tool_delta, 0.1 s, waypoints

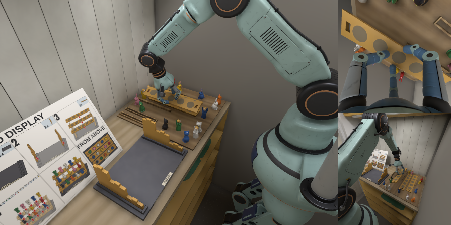R 12 520 774, 35 92 19, -80 19 57, 42, tips 0 -22 144, 31 11 146, -30 12 146. Base. Camera 643, 0 62 78, 100 0 0

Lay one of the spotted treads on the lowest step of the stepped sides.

R499471433498501483486t500500500i485497496m515497496 B500500500
